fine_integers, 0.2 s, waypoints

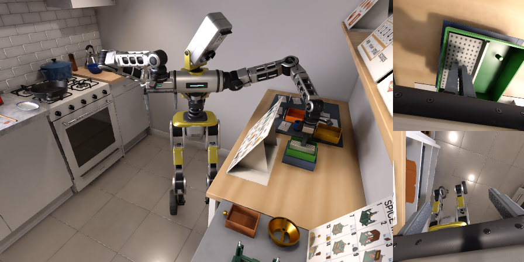R 364 -173 1185, 0 0 -100, 0 -100 0, 110. L 371 530 961, 0 -1 -100, 85 -53 0, 5. Base. Camera 1286 -83 1632, -84 6 -53, 7 100 0
36437,-17333,118480,-31404,-10,-15,11000,37090,53042,96066,27436,15201,-56,476,0,0,0

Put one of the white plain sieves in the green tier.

36446,-17306,118470,-31405,-9,-13,11000,37093,53027,95542,27429,15197,-43,0,0,-2,1
